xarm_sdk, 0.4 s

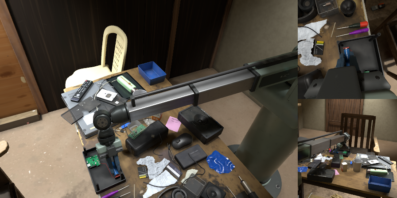R 86 994 694, -50 0 -87, -1 100 1, 17. Camera -369 1113 1514, 64 -36 -68, -45 -89 5
arm.set_servo_cartesian([86.1, 994.4, 694.4, 179.6, -29.8, -179.5])
arm.set_gripper_position(150)

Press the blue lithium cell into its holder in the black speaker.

arm.set_servo_cartesian([86.1, 994.4, 694.0, 179.7, -29.8, -179.5])
arm.set_gripper_position(285)
